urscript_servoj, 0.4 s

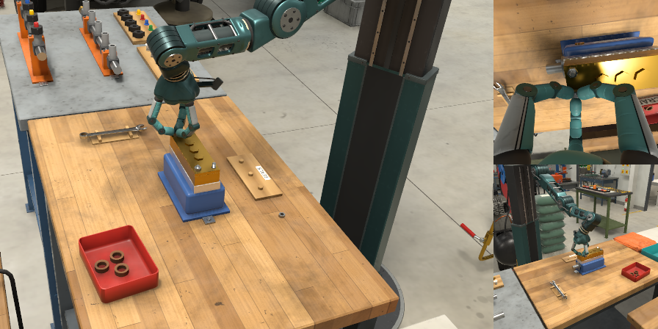R joints 25 55 34 -28 -114 -53, 531 -252 119, 4 4 -100, 93 37 5, 8, tips 0 -12 136, 10 6 136, -11 6 136. Torso joints 809. Base. Camera 1417 470 807, -72 -43 -55, -56 82 9
servoj([0.4319, 0.9516, 0.5958, -0.4885, -1.9927, -0.9242])
rq_move(241)
set_thumb([0.000, -0.012, 0.136])
set_index([0.010, 0.006, 0.136])
set_middle([-0.011, 0.006, 0.136])
set_torso([0.809])
set_base([0.000, 0.000, 0.0000])

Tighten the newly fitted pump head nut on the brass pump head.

servoj([0.4367, 0.9746, 0.5431, -0.4666, -1.9903, -0.8781])
rq_move(255)
set_thumb([0.000, -0.008, 0.133])
set_index([0.006, 0.003, 0.133])
set_middle([-0.006, 0.003, 0.133])
set_base([0.000, 0.000, 0.0002])
